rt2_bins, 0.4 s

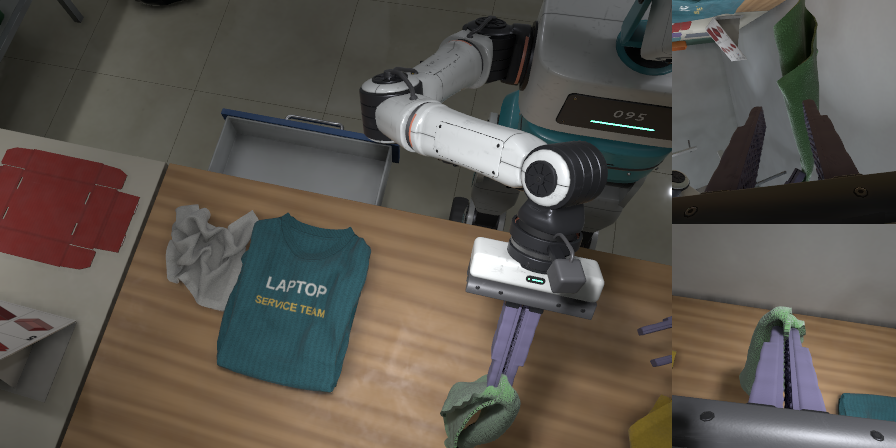R 615 -161 1373, 71 -1 -71, -2 -100 0, 3. L 482 106 1112, 45 -89 -8, 89 45 0, 39. Base. Camera 692 -266 2072, -30 -17 -94, -23 97 -10

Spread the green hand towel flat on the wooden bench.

0 128 128 129 129 129 127 245 128 128 128 127 128 128 177 128 128 128
